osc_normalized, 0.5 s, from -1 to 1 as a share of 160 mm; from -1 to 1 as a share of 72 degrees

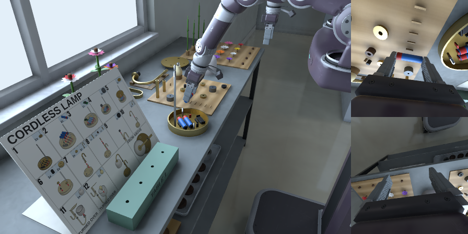R 340 -414 988, 0 0 -100, 0 100 0, 94. L 569 39 849, 27 0 -96, -2 100 0, 64. Base. Camera 185 1018 1421, 35 -76 -55, -91 -42 0

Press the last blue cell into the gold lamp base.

[0.000, 0.000, 0.000, 0.000, 0.000, 0.000, -1.00, -0.295, 0.521, 0.118, 0.004, -0.001, 0.411, -0.26, 0.000, 0.000, 0.000]
